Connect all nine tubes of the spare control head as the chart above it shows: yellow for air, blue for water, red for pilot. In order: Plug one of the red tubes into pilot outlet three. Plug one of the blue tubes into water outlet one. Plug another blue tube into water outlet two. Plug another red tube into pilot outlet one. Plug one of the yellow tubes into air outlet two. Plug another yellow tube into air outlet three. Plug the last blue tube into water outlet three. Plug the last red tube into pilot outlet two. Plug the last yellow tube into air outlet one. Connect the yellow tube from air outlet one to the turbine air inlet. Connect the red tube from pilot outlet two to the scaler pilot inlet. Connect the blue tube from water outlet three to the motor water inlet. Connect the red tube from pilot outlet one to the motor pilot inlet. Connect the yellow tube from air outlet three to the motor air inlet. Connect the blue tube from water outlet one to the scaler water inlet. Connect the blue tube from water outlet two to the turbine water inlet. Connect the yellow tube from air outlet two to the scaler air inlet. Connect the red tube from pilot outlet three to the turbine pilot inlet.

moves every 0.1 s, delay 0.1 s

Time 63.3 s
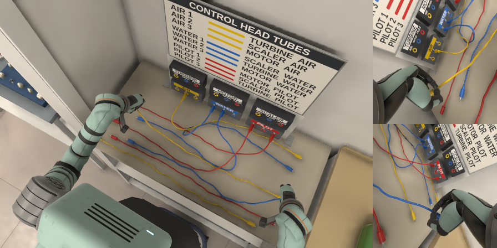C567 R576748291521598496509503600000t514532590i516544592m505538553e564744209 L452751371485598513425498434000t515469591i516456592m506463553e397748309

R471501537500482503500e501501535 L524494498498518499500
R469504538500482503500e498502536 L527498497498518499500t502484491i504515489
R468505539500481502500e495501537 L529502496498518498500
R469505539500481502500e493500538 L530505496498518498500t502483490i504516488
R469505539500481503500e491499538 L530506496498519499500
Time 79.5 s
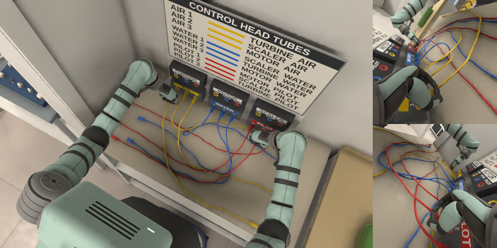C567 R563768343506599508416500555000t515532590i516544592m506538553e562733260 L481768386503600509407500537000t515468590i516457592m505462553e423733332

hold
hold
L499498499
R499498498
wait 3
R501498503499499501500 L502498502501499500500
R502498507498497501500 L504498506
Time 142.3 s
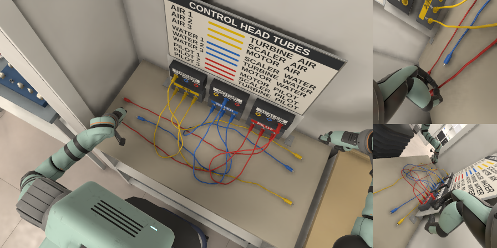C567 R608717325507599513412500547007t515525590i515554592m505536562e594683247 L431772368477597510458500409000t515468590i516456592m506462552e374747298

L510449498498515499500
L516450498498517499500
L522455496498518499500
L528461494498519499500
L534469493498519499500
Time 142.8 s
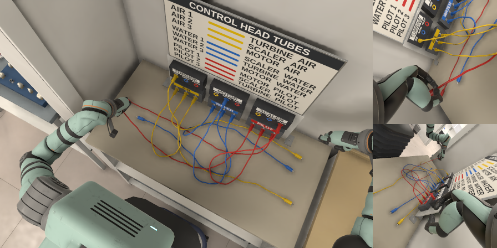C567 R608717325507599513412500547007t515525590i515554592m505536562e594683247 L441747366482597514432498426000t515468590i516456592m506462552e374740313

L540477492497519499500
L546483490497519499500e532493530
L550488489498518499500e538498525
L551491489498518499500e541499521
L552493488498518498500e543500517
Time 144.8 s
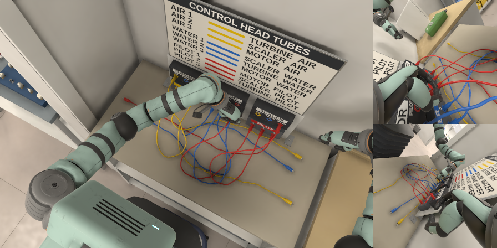C567 R608717325507599513412500547007t515525590i515554592m505536562e594683247 L536743356503600509407500537000t515468590i516456592m506462552e448718338

L500498502e502495502
Le502497501
hold
hold
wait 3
L497498500
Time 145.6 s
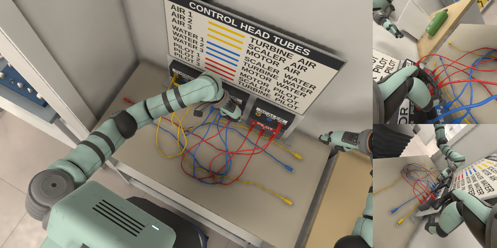C567 R608717325507599513412500547007t515525590i515554592m505536562e594683247 L537743357503600509407500537000t515468590i516456592m506462552e448716339

hold
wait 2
L499498499
Le506505495
hold
hold
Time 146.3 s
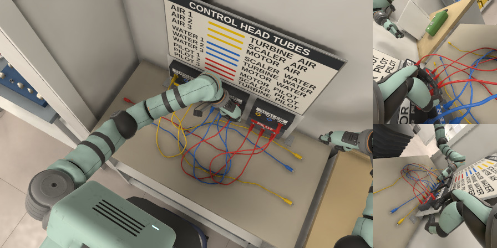C567 R608717325507599513412500547007t515525590i515554592m505536562e594683247 L536743357504600509407500537000t515468590i516456592m506462552e448717338

hold
L498499500
L499499502497500501500
L500499503493499503500
L500499504491498503500
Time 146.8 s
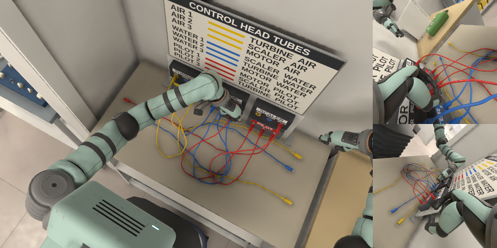C567 R608717325507599513412500547007t515525590i515554592m505536562e594683247 L536743358502600505407500537000t515468590i516456592m506462552e449717338

L500499504492499503500
L501498504496499502500
L501498505
L501498505500500500500
L501498504
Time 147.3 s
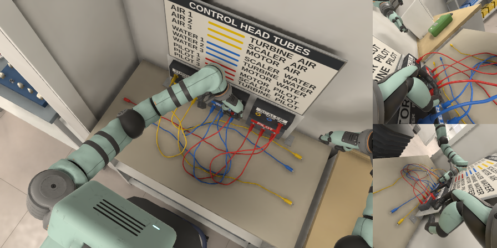C567 R608717325507599513412500547007t515525590i515554592m505536562e594683247 L538744361498600496406500535000t515468590i516456592m506462552e454712338

L501497503
L500496502501500499500
L500496503505500498500
L500497503508500497500
L499497503506500497500
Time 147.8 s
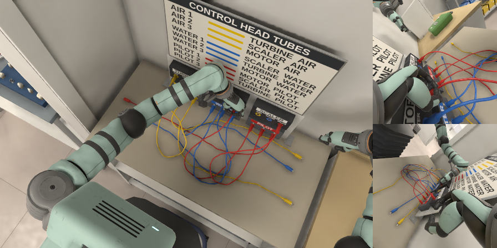C567 R608717324507599513412500547007t515525590i515554592m505536562e594683247 L539743362500600501406500535000t515468590i516456592m506462552e456710338

hold
L499498502
hold
hold
L500497504
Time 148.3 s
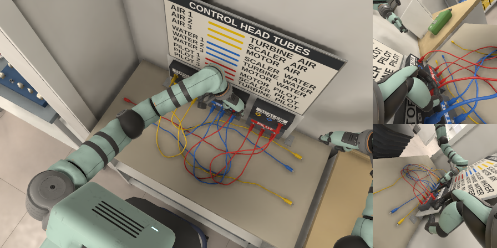C567 R608717325507599513412500547007t515525590i515554592m505536562e594683247 L539743362502600504406500535000t515468590i516456592m506462552e454712338

L501497506
L502497507
L502497508
L502498509
L501498507
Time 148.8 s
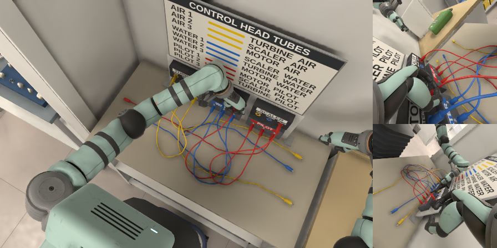C567 R608717324507599513412500547007t515525590i515554592m505536562e593683248 L540743364502600504406500535000t515468590i516457592m506462552e456710338

hold
hold
L500498505
L499498503
L498498501
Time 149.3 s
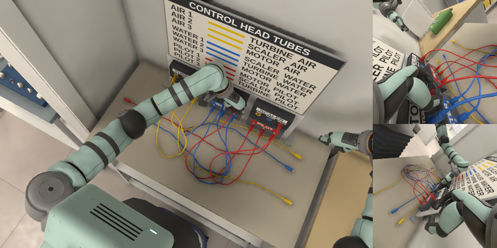C567 R608717324507599513412500547007t515525590i515554592m505536562e593683248 L540742364502600504406500535000t516468590i516457592m506462552e456710337

L498498500
hold
L498497500
hold
hold
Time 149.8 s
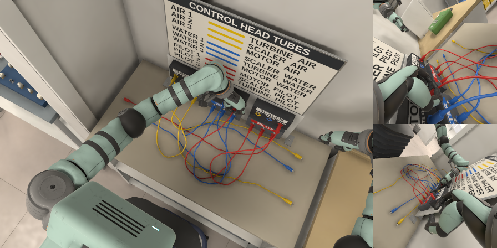C567 R608717325507599513412500547007t515525590i515554592m505536562e594683247 L540742364502600504406500535000t515468590i516456592m506462552e455711338

L498498499
L497498498
Lt502485490i504514488m500501502
Lt500497497i500501496m500502506
Lt499506500i499491499m499501508
Lt500507500i499490499m499500505
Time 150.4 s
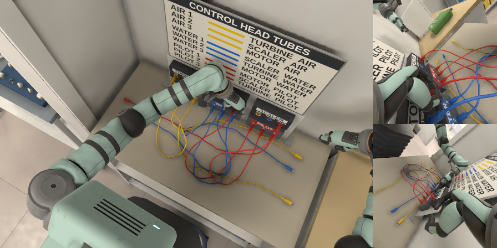C567 R608717325507599513412500547007t515525590i515554592m505536562e594683247 L539743364502600504406500535000t515468590i516456592m506463555e455711338

Lt500508501i499490500m500500503
Lt500504501i499496501m500500502
Lt500501501
R498499499 Li500501500m500499502
R495504495500503500500 L498492498t500499500
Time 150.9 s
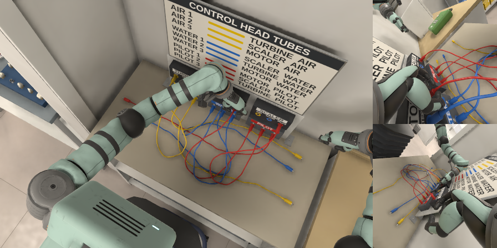C567 R608717325507599513412500547007t515525590i515554592m505536562e594683247 L539742364502600504406500535008t515476591i514445592m505464561e455711338

R492509489500507499500 L496485496
R489515484500511499500 L492479494
R487521479501514500500 L487475493
R485523477501516499500 L478475493500498500500
R484522477500517499500 L469478494500496500500
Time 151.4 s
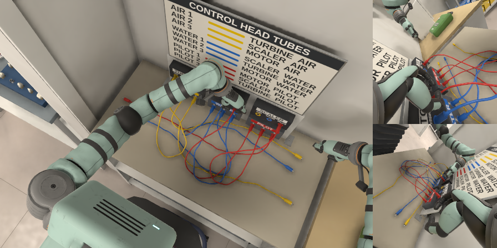C567 R604725318510599512420501560007t515525590i515554592m505536562e597686233 L537734361502600505406500535008t515475591i515446591m505463562e451710340

R484521477500518500500 L466484500500492501500
R485519478501519499500 L468491506500488501500
R486516479501518499500 L473495509501486500500
R487515480500518500500 L476498511501485500500
R489514482500518499500 L478499511501485501500
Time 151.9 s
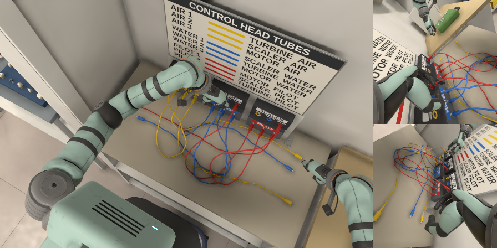C567 R597737306517598508446502584007t515525590i515554592m505536562e596682212 L521727363501600507402500517008t515475591i515446591m505463562e435714346

R490513485500518499500 L479498510501486501500e484504502
R491513488500518499500 L480499510501486501500
R492513490500518499500 L480499510501486500500
R493514492501518499500 L481499508502486500500
R494515494501518499500 L483498507502486501500
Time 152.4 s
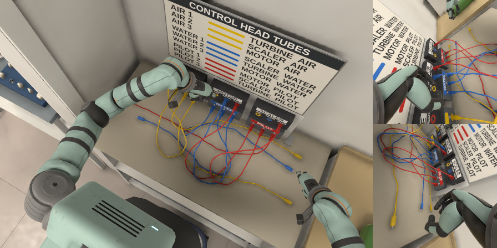C567 R592745298520598501479503598007t515525590i515554592m505536562e594678206 L509727369498600509401499489008t515475591i515446591m505463562e424716347

R496515495500519498500 L483499507501486501500
R497513496500518498500 L485499506501486500500
R497507498501511499500 L491499503501492500500
hold
hold
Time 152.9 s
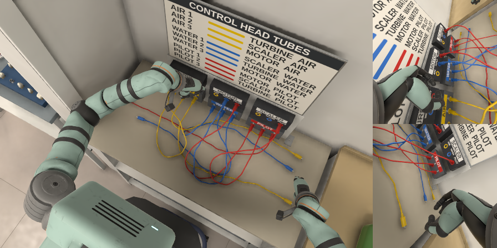C567 R591753295522598496510502600007t515525590i515554592m505536562e595683206 L502727372495599510406499466008t515475591i515446591m505463562e418716347

L499498499500500500500
hold
Le504504498
Le512515492
Le521525485
Le527528480
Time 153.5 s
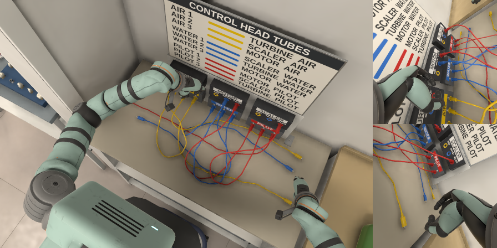C567 R591753295522598496510502599007t515525590i515554592m505536562e595683206 L502727372495599510406499466008t515475591i515446591m505463562e420719346

Le530526478
Le532522477
Le528516479
hold
hold
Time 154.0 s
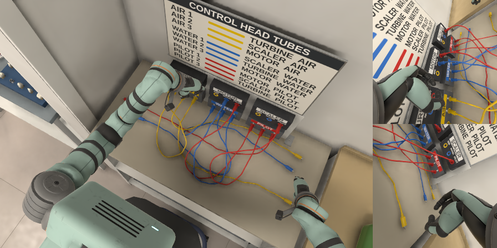C567 R591753295522598496510502600007t515525590i515554592m505536562e595683206 L502727372495599510406499466008t515475591i515446591m505463562e435732334

R498500499500501500500 L497499500501498501500
R498506499500508499500 L492498502501493500500
R498512498500515499500 L488498504502488500500
R497515497500518499500 L487498504502486501500e499505497
R497516498500519498500 L487498503501486500500
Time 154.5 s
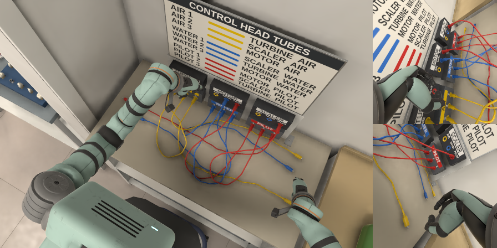C567 R590757295521597494522502598007t515525590i515554592m505536562e595687208 L499727373493599511410499456008t515475591i515446591m505463562e434733334

R498515499500518498500 L489499503501487500500
R498514499500517499500e500519513 L491499503502489501500
R498513499500515499500 L493498502501492501500
R499509500500512498500 L494498500500495500500
R499506500500508499500 L495499500501497500500
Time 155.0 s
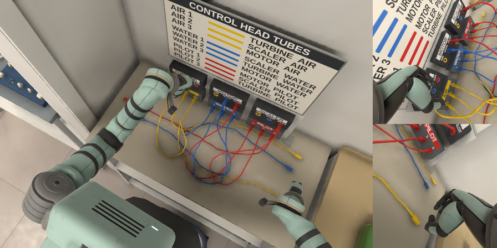C567 R590766294520597487553501585007t515525590i515554592m505536562e595699214 L494727375490599511422499437008t515475591i515446591m505463562e434735332

R498503499500505499500 L497499500501497500500
R498501499
R499500499500501500500 L498498499
hold
hold
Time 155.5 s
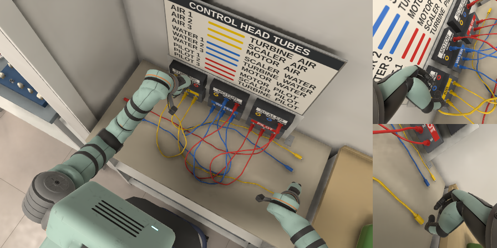C567 R590768294520597485560500580007t515525590i515554592m505536562e595702216 L493727375489599512425500434008t515475591i515446591m505463562e434735332

R496505500
R493513500500501499500
R492518500
R493520501501501500500
R496516500
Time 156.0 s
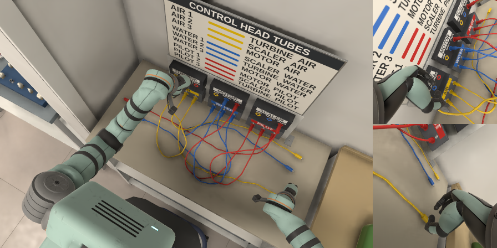C567 R588774294520597484561500579007t515525590i515554592m505536562e594707217 L493727375489599512425500434008t515475591i515446591m505463562e434735332

R498511499t500502500i500497500
R498506499t500504500i501495500
R499503500
R499500500i501495500
Ri500495500
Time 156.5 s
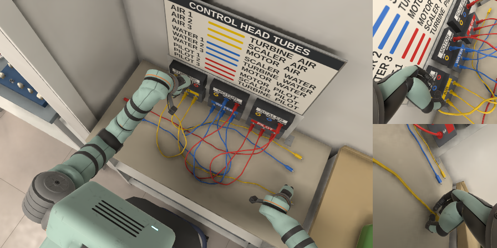C567 R587781294520597485562500579003t515528590i515550592m505536562e592712218 L493727375489599512425500434008t515475591i515446591m505463562e434735332

Rt500502500i500495500
Rt500503500i500495500
Rt500504500
Rt500503498i501496498
Rt502512493i503488492m500500498
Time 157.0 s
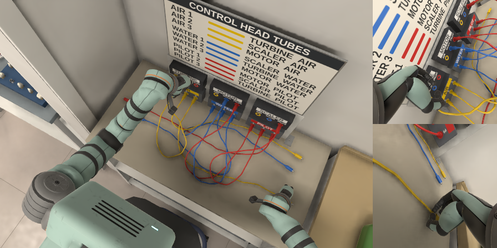C567 R587781294520597485562500579000t515530591i516545593m505536562e592712218 L493727375489599512425500434008t515475591i515446591m505463562e434735332

Rt503519487i505481485m500500497
Rt503521485i505480483
Rm500500497
R499497499
R499490499m500500497
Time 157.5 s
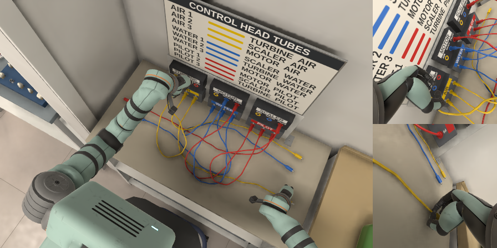C567 R587781294520597485562500579000t515532590i516544592m505536559e592712218 L493727375489599512425500434008t515475591i515446591m505463562e434735332

R498480500
R496468503500498500500
R494459505500497500500t503521486m500500498
R492452507500496500500t503520487i505481485m500500498e507474505
R490449509499495500500t502517489i504483487
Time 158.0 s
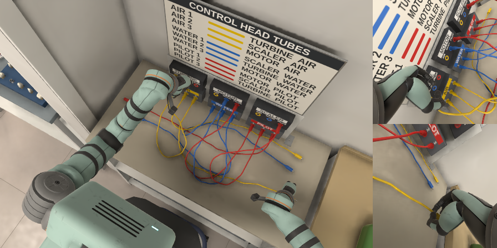C567 R586768295520597486560499580000t515532590i516544592m505536556e594705217 L493727375489599512425500434008t515475591i515446591m505463562e434735332

R484450514499492501500t502515491i504485489m500501499
R478455519499489501500
R472463524499486501500t502516490i504484488
R467472528500483502500
R465481529500482502500t502518489i504483487
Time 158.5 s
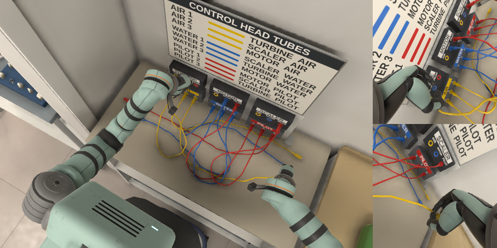C567 R576743305521597489544501590000t515532590i516544592m505537554e596695225 L493727375489599512425500434008t515475591i515446591m505463562e434735332

R464487529500482502500
R464491529500482503500t503519488i505482486
R464493529500482502500t503519487i505481485
R464495529500482502500
R464496529500481502500t503520486i505480483m500500499
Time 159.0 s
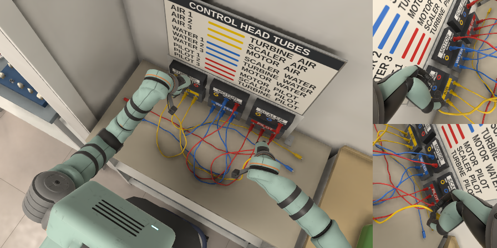C567 R557737322520598495510503599000t515532590i516544592m505537554e593699244 L493727375489599512425500434008t515475591i515446591m505463562e434735332

R464495529501481502500
R464495529501482503500
R465495529500482503500
R465496529500482502500
R465496529501482502500
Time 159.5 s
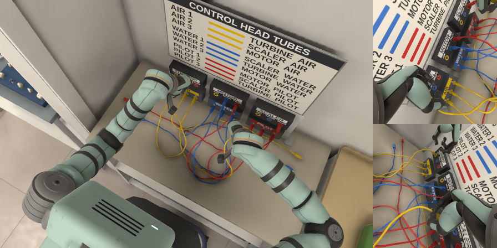C567 R537735338517599501475504597000t515532590i516544592m505537553e585702262 L493727375489599512425500434008t515475591i515446591m505463562e434735332

R467496528501482502500
R471499525501482502500
R476503522501482503500
R483507519500482503500
R488511517500482502500
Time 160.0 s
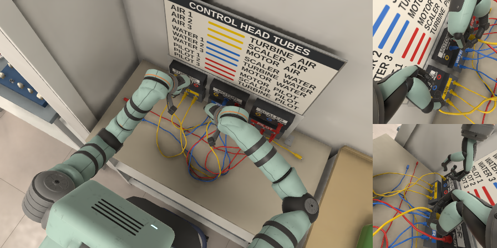C567 R520735354512599506443502582000t515532590i516544592m505537553e573704276 L493727375489599512425500434008t515475591i515446591m505463562e434735332

R492513514501482502500
R495513512501483502500
R498511513501487502500
R501507513500491501500
R503503511500494500500
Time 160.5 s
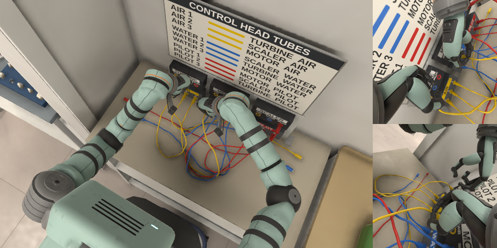C567 R515742363506599508419500559000t515532590i516544592m505537553e564708282 L493727375489599512425500434008t515475591i515446591m505463562e434735332

R504500508
R502499505
R501498502
R501498500
hold
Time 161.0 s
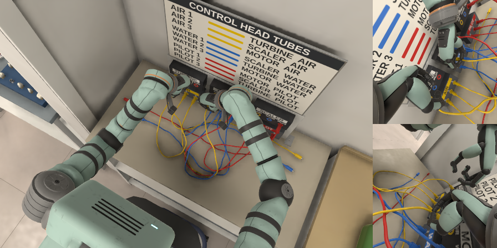C567 R517743367505600508416500555000t515532590i516544592m505537553e560708285 L493727375489599512425500434008t515475591i515446591m505463562e434735332

hold
hold
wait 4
R502498500497500502500
R503498502494500505500
R503499503493500505500
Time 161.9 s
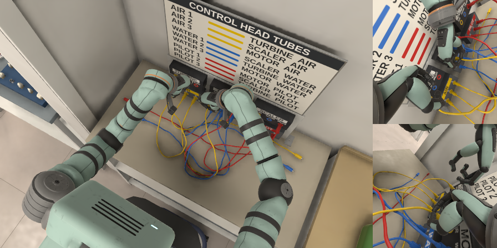C567 R517743368503600505416500555000t515532590i516544592m505537553e560707286 L493727375489599512425500434008t515475591i515446591m505463562e434735332

R503499503493500504500
R502498503496500503500
R503498504499500501500
R502498504
R502498503
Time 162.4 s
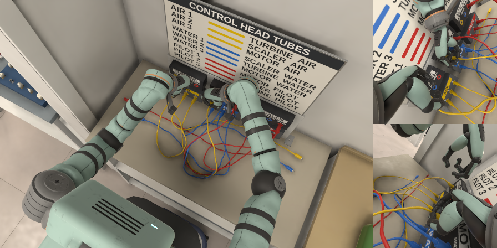C567 R519743370497600497416499555000t515532590i516544592m505537553e555705290 L493727375489599512425500434008t515475591i515446591m505463562e434735332

R502497502
R502497502501500499500
R502497502504500497500
R502497502507501495500
R502497502
